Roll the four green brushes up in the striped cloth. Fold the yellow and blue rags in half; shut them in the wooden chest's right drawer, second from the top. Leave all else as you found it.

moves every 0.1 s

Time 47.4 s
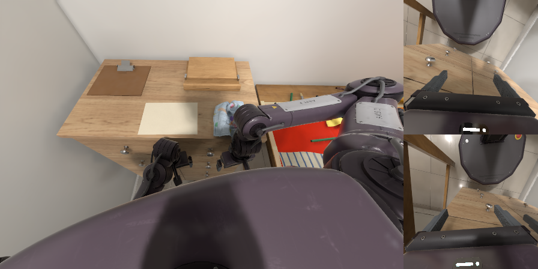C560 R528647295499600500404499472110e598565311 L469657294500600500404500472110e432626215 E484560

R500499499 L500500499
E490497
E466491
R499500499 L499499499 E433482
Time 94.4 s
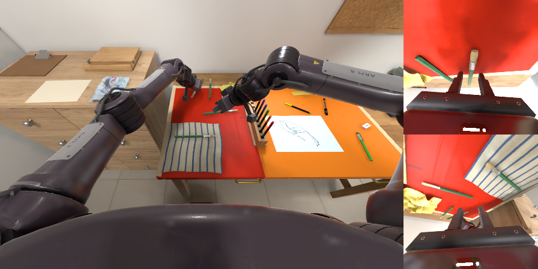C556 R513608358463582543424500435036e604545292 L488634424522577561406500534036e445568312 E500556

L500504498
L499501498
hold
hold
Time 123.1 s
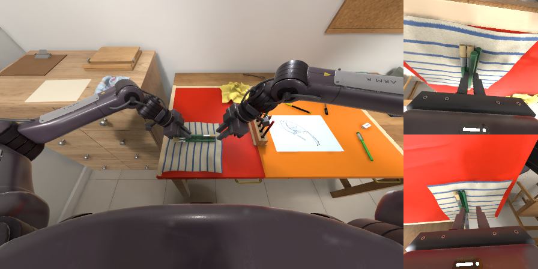C556 R513615327450586499501500400025e609539287 L483631337557582501499500600011e386569288 E500556

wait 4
L500500500
hold
hold
hold
L500499499500500500509
hold
hold
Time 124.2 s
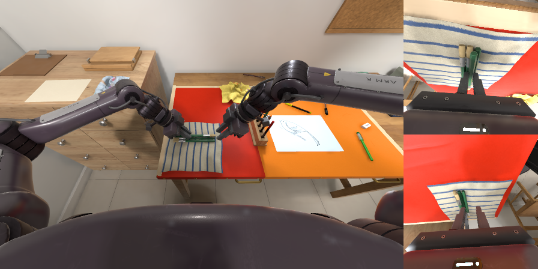C556 R513615327450586499501500400025e609539287 L483631337557582501499500600011e386569288 E500556

hold
hold
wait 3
L500497499
L499494499
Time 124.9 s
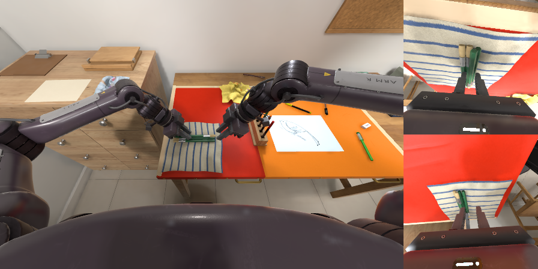C556 R513615327450586499501500400025e609539287 L483631337557582501499500600020e386569288 E500556

L497491499500501501500
L496489500500501502500
L494488502500500504500
L490488504500500506508
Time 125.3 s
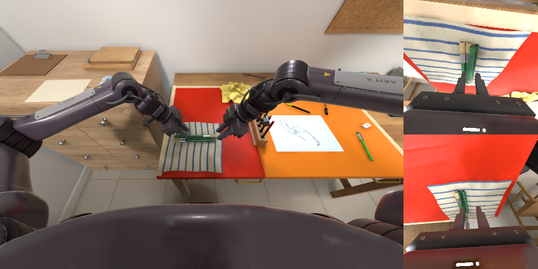C556 R513615327450586499501500400025e609539287 L481626338555584501499500600020e386567289 E500556

L487488506500500508500e507484511
L485490507499500510500e509479513
L486492507500500511500e510478513
L487494506500500510500e509478510
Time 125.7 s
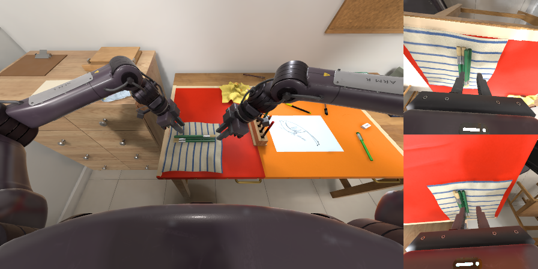C556 R513616327450586499501500400025e609540287 L475622341542591500499500600028e389558293 E500556

L490495505500500507500e507483509
L493496503500500505500e506487506
L496498501500500503500e504494505
hold
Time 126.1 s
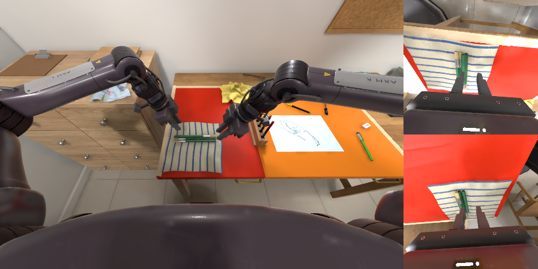C556 R512616327450586499501500400025e609539287 L471621343534594500499500600028e391553295 E500556

hold
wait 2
L500500499
Re498496502 Le502498501
R500500499e498493503 L500500499e502496501
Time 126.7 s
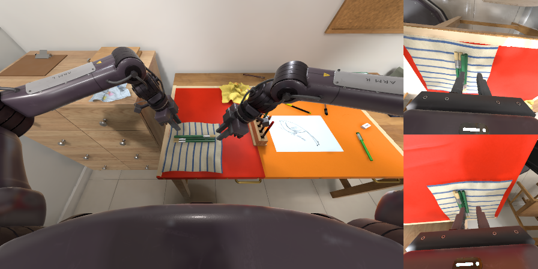C556 R513616327450586499501500400025e609539287 L471622343534594500499500600028e391553295 E500556

Re498493504 Le502494501
Re498493504 Le502493501
Re497492504 Le502492501
Re497491505 L500500499e502491501
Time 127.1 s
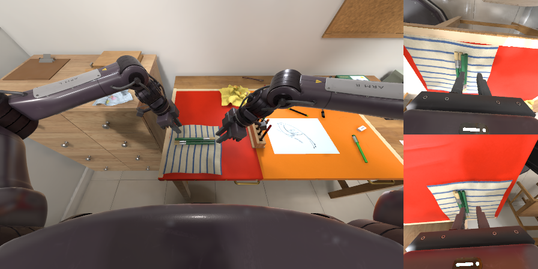C556 R513622327450586499501500400025e609541288 L471627343534594500499500600028e391555295 E500556

Re497489505 L500500499e502489502
R500500499e497490505 Le503490501
Re497490505 Le503490501
Re496488506 Le503488502
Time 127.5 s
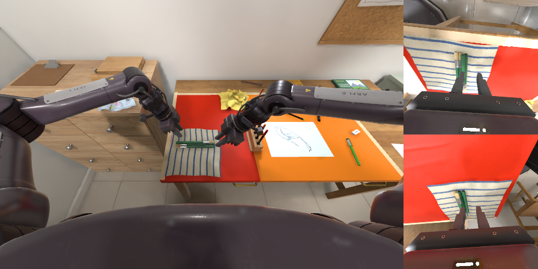C556 R512630327450586499501500400025e608545290 L471636343534594500499500600028e392559296 E500556

Re496488506 Le503489502
Re496489505 Le504489502
Re496489505 Le504489502
R500499499e496490505 Le504490502
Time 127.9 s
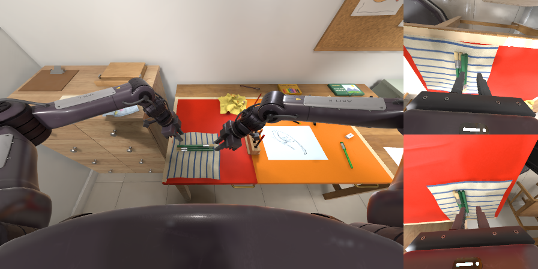C556 R512639327450586499501500400025e606548291 L471645343534594500499500600028e393562296 E500556

Re496491505 L500499499e504491501
Re496492504 Le503492501
Re497494504 Le503494502
R500498499e498496502 L499498499e503496501
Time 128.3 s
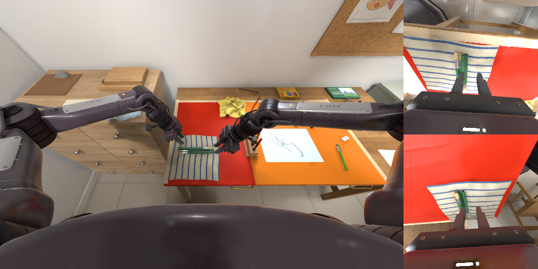C556 R512646327450586499501500400025e605551293 L472651343534594500499500600028e394565296 E500556

Le502497501
hold
hold
hold
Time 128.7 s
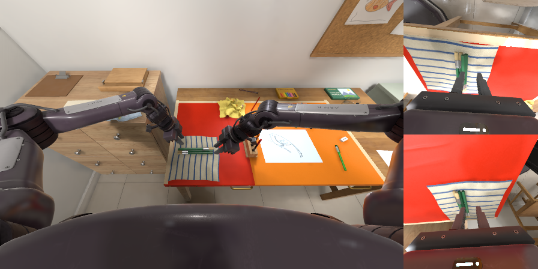C556 R512647327450586499501500400025e605552293 L471652343534594500499500600028e394565296 E500556

R500499499 L500499499
hold
R500500500500500500505 L500499499500500500503
R499501503500500497500 L500500500500500502500
R498502507500500494500 L499501502500500504500
R497504512500500492500 L498502505500500505500
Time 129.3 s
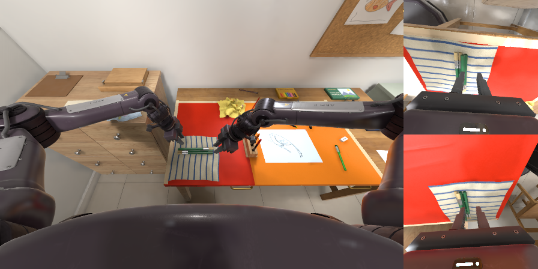C556 R512647329453589499501500400029e602552295 L471653343532595500499500600031e395565297 E500556

R496506515500500489500 L497503507500500507500
R495508520500500486500 L497503508500500509500
R495509523501500484500e455492527 L496504509501500511500
R495509524501500483500e450494525 L495505510501500512500
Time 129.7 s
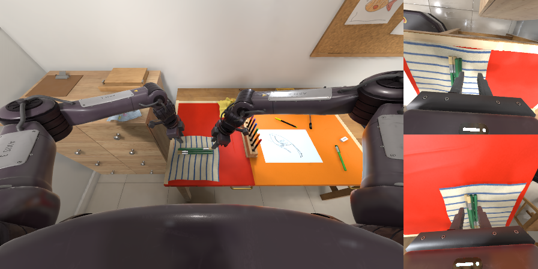C556 R510651337472596499501500400030e587549305 L470655347519598500499500600031e402564302 E500556

R495509524500500484500e448497521 L496504510500500511500
R496510521500500486500 L497505508500500510500
R497509519501500488500 L498506506500500508500
R497510515501500491500 L498507505500500506500
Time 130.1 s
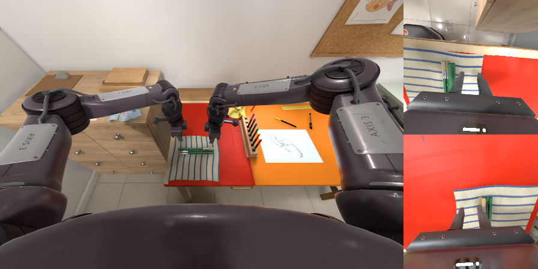C556 R508656348494600499501499400030e567549312 L469657351504600500499500600031e412563307 E500556

R498511513501500494500 L499507505501500504500
R500510509500500497500 L500507503
R500508506500500499500 L500507501500500501500
R501506503 L500505500
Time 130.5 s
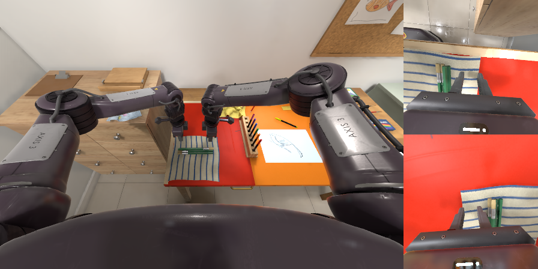C556 R508661352500600499501499400030e559552313 L468661353500600500499500600031e416565308 E500556

R501504502 L501503499
hold
R500500499 L500500499
hold
hold
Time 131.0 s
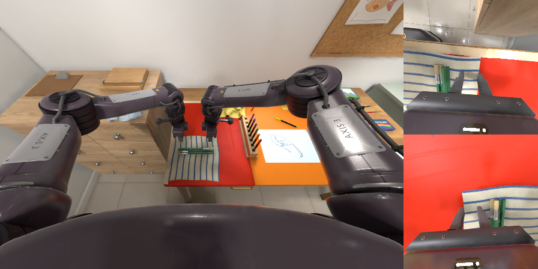C556 R507662353500600500501500400030e558553313 L468662353500600500499500600031e417565308 E500556

hold
hold
hold
R502499499
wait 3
R500501498 L500501499
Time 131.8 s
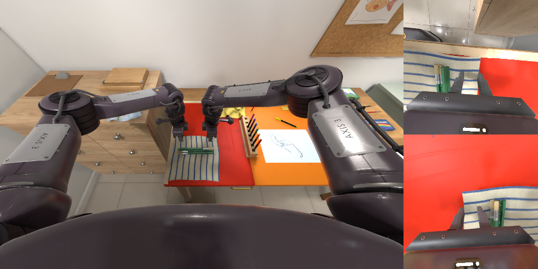C556 R508662353500600500501500400030e558553313 L468662353500600500499500600031e417565308 E500556

R500504498 L500503499
R500507498 L501506498
R500508498 L501507498
R500506498 L500506498
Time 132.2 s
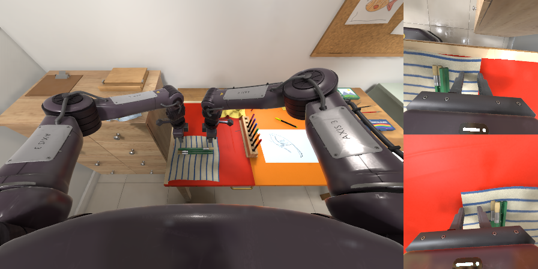C556 R508665353500600500501500400030e557555313 L468665353500600500499500600031e417567308 E500556

R500504498 L500505499
R500502499
hold
hold
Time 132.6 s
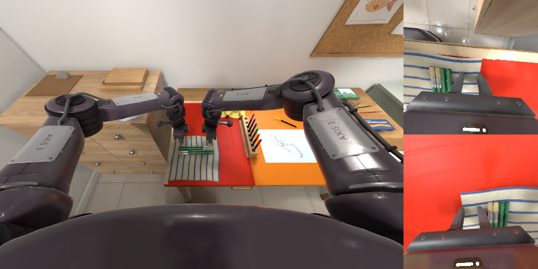C556 R508666353500600500501500400030e557556313 L468666353500600500499500600031e418567308 E500556

hold
hold
hold
R501500499
R501501499 L500500499
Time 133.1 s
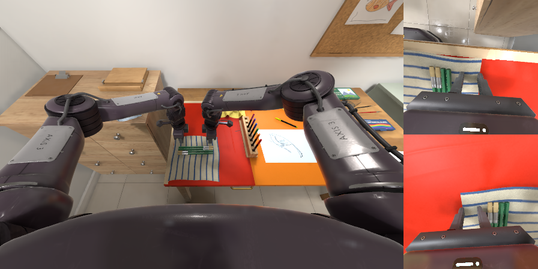C556 R508667353500600500501500400030e557556313 L468666353500600500499500600031e418567308 E500556

R500502498 L500501499
R500502499 L500501498
R501502499 L500501498
R501502499 L500501499
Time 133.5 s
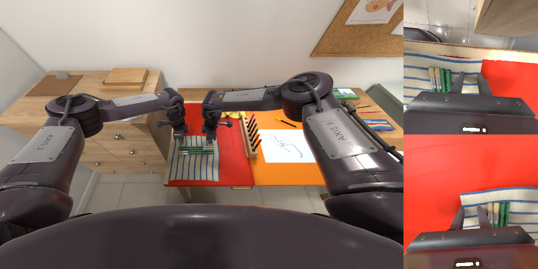C556 R508667353500600500501500400030e557557314 L468667353500600500499500600031e418568308 E500556

R501502499500500500494 L500501500500500500494
L500502499
hold
hold
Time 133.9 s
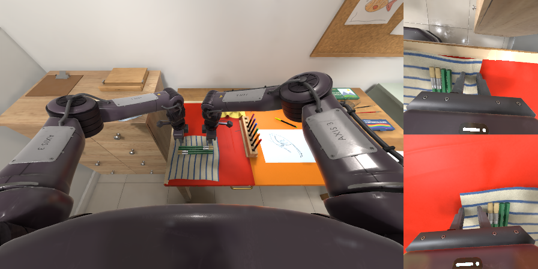C556 R508667353500600500501500400026e557557314 L468667354500600500499500600025e418568309 E500556

hold
R501503498
R501502498500500499495 L500501499500500500494
hold
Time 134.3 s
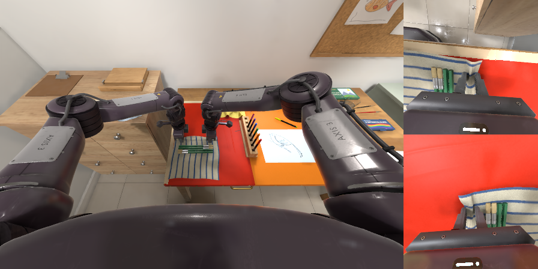C556 R507667353500600500501500400019e556557314 L468667354500600500499500600019e418568309 E500556

hold
L500502498
R501502498500499500494 L500502498500500500494
L500501498
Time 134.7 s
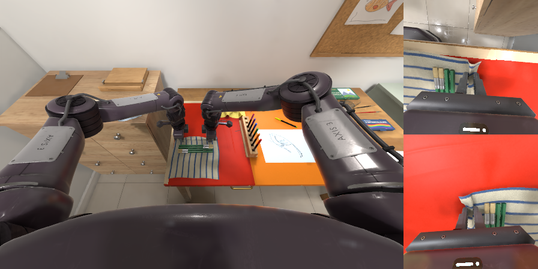C556 R507667353500600500502500400013e556557314 L468667354500600501499499600013e417568309 E500556

R501502498500500500500
hold
R501501499500500500496 L500501499499500500496
hold
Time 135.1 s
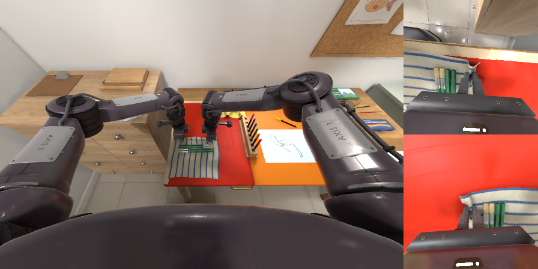C556 R507667353500600500502500400009e557557314 L468667354500600500499500600009e418568308 E500556

R501502499500500500497 L500502498500500500497
hold
L500501498
hold
R501502498500500500497 L500502498500500500497
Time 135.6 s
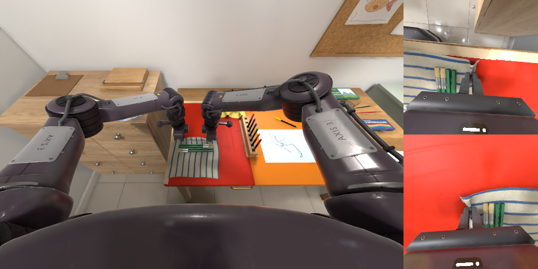C556 R507667353500600501502501400006e557557314 L468667354501600500499500600006e418568308 E500556

L500502498500500500504
L499502498500500501504
hold
hold
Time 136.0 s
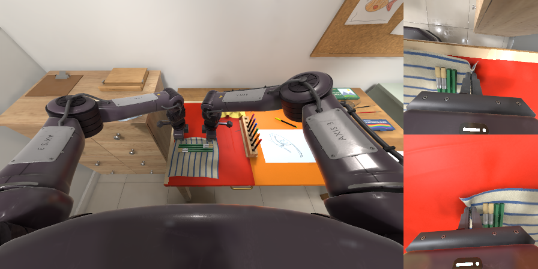C556 R507667353500600501501501400005e557557314 L468667354500600501499499600002e418568308 E500556

R501502498499500500504
hold
hold
hold
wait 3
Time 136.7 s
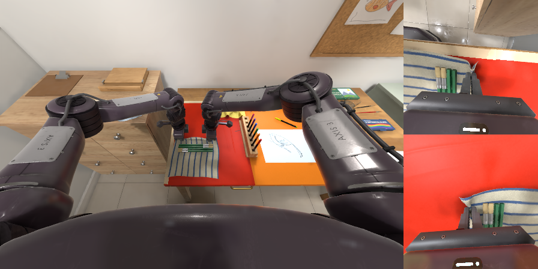C556 R507667353500600500501500400006e557557314 L468667354500600501499499600002e418568308 E500556

R501500498501500500500 L499500498
R501498498 L499499498500500500500
R501495499502500499500 L499496497502500500500
R501492498503500499500 L500493497503500500500
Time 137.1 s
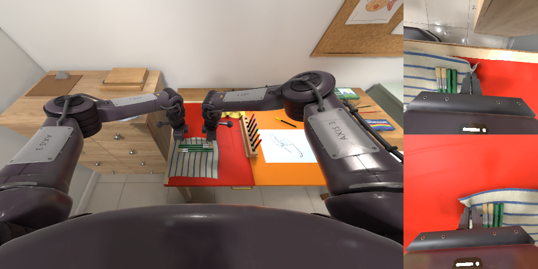C556 R507666353500600502501502400006e557556313 L468666353500600502499498600002e416568307 E500556

R500490497504500500500 L500490496503500500500
R500490497505500500500 L500489495504501500500
R501490496505501500500 L501490494505501501500
R501491495505500500500 L500491494506500501500
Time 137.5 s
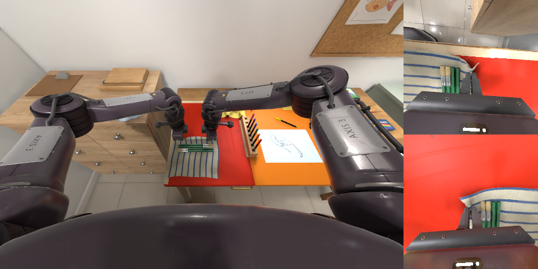C556 R508662352500600509501509400005e561553313 L468662351500600508500492600002e412566307 E500556

R501492494506500500500 L500492494506500500500
R500491493507500500500 L500492494506500500500
R501492492507500500500 L500492493507500500500
R501493492506500500500 L500493492507500500500
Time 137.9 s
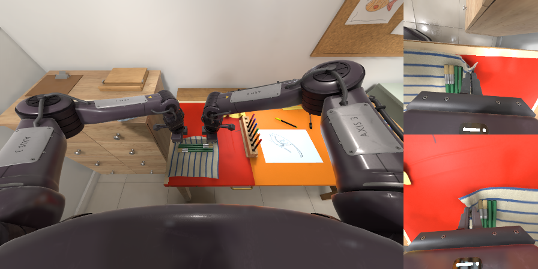C556 R508659349500598519501519402005e565550313 L468659349500598518500482598002e407564304 E500556

R501494492507500500500 L500494491507500500500
R501495492507500500500 L500495491507500500500
R500497491507500500500 L500497491507500501500
R500497490507500500500e500497500 L500498491507500501500
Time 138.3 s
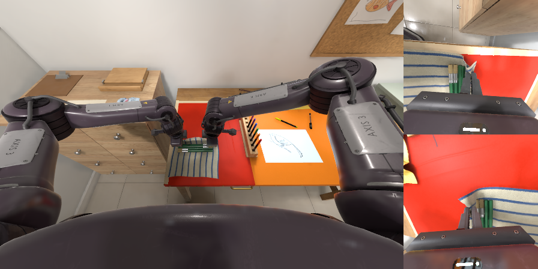C556 R508657346500596529501529404005e568548312 L468657346500596529500471596002e403564302 E500556

R501498490507500500500e500498500 L500498490507500500500
R501499490507500500500e498500501 L500499490508500500500
R501500490507500500500 L501500490508500500500
R500500490508500500500 L500500490507500500500
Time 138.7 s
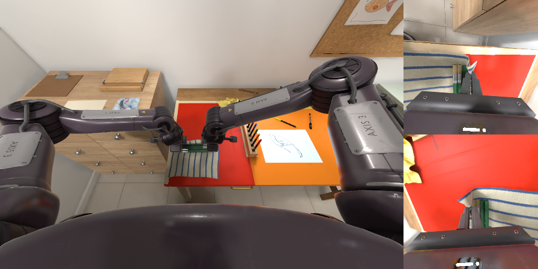C556 R508657342500592540501540408005e568548312 L468657342500592540500460592002e400565301 E500556

R501502490508500500500 L500501490507500500500
R501502490507500500500 L500501490507500500500
R500501491506500500500 L501501492506500500500
R500501493505500500500 L500501493505500500500
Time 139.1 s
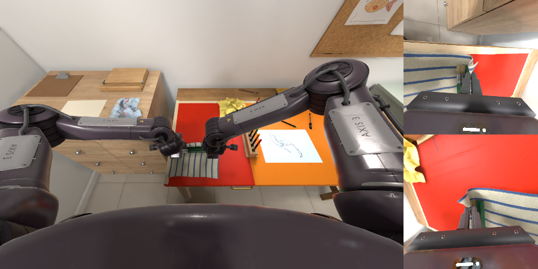C556 R508657338500587550501550413005e566550313 L468658338500587549500451587002e398567299 E500556

R501501495503500500500 L500501494504500500500
R501500496502500500500 L501500496503500500500e501499501
R501500497 L501500498
R501500498501500500500
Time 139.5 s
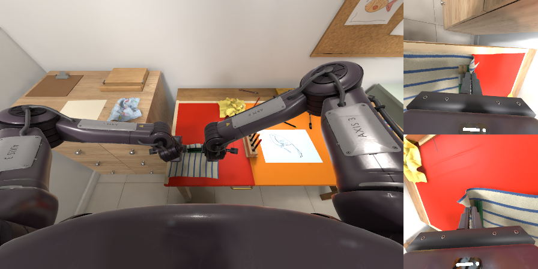C556 R508658337500585553500553415005e566551313 L468658336500585552499448585002e398567299 E500556

hold
hold
R500499498501500500500 L500499498501500501500
R500499497502500500500 L500499497502500501500
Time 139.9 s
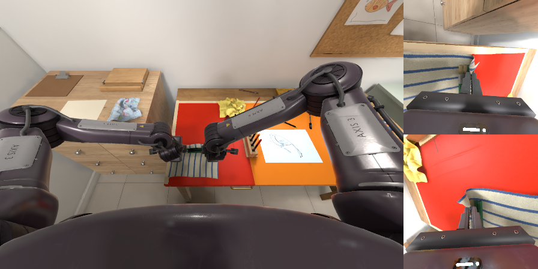C556 R508658337499584554501554416005e565551313 L468658336500585553500447585002e398567299 E500556

R501500496503500499500 L501500496503500500500
R500500495504500500500 L501500495505499500500
R500500494505500500500 L500500493506499500500
R501501493506500500500 L501500493506500500500
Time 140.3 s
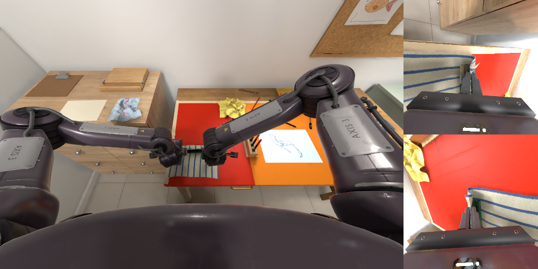C556 R508658335500581558501558419002e563553313 L468658334499581558499442581002e398568299 E500556

R501501493506500500504 L501500493507500500500
R500501493506500500500 L501501493507500500500
R501502493506500499500e488508502 L501502493506500500500
R501502493505500500500 L500501493505500500500
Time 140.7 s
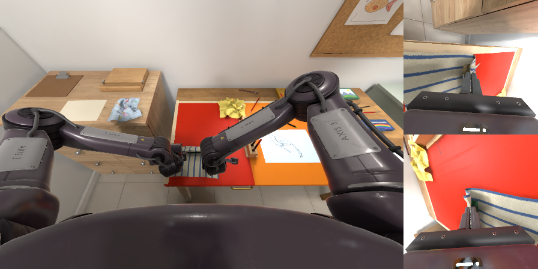C556 R508659332500576565501565424002e559556314 L469659332499575566499434575002e399569299 E500556

R500502493505500500500 L500502493505500501500
R500502493505500500500 L501502493505500501500
R501502494505500500500 L501502494505500500500
R501502495504500500500 L500501496504500500500
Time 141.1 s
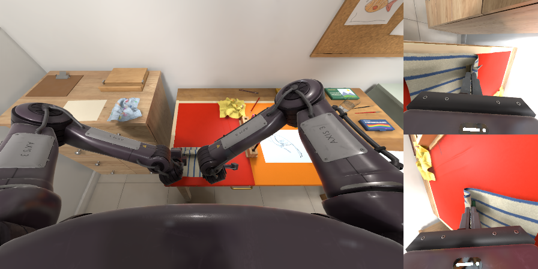C556 R508660330499571571501571429002e556562314 L469660329499570571499429570002e402567302 E500556

R500501496503500500500 L500501496502500500500
R500500496 L500501497501500500500
L500500498501500500500
hold
